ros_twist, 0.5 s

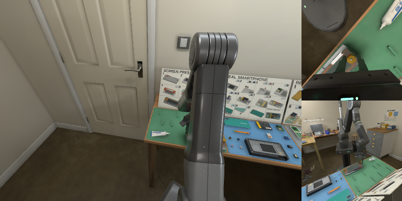R 461 172 46, 0 0 -100, 29 96 0, 33. Base. Camera -99 52 726, 63 46 -63, 59 -81 0

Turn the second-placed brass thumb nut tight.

twist: {linear: {x: 0.000, y: 0.000, z: -0.001}, angular: {x: 0.01, y: 0.00, z: 1.97}}
gripper: {position: 0.033}
cmd_vel: {linear: {x: 0.000, y: 0.000}, angular: {z: 0.000}}
